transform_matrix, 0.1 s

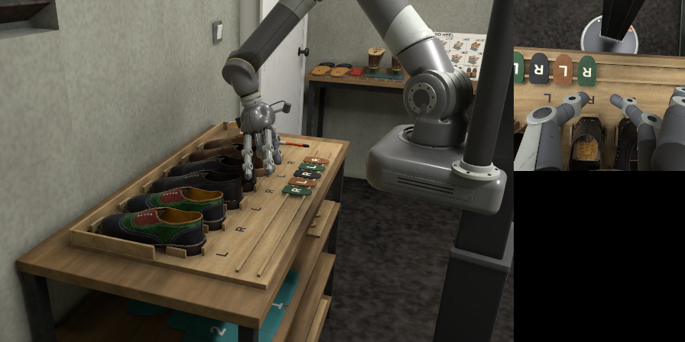R 481 -13 122, -37 -6 -93, -20 98 1, 37, tips 0 -31 176, 30 124 158, 0 29 178, -30 124 157. Base. Camera -135 1151 641, 46 -80 -39, -86 -50 2
matrix: -0.907 -0.200 -0.370 0.481 -0.190 0.980 -0.064 -0.013 0.375 0.012 -0.927 0.122; gripper: 0.037; thumb: 0.000 -0.031 0.176; index: 0.030 0.124 0.158; middle: 0.000 0.029 0.178; ring: -0.030 0.124 0.157
base: 0.000 0.000 0.000

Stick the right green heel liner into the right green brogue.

matrix: -0.846 -0.199 -0.494 0.461 -0.172 0.980 -0.100 -0.041 0.504 0.000 -0.864 0.096; gripper: 0.038; thumb: 0.000 -0.032 0.176
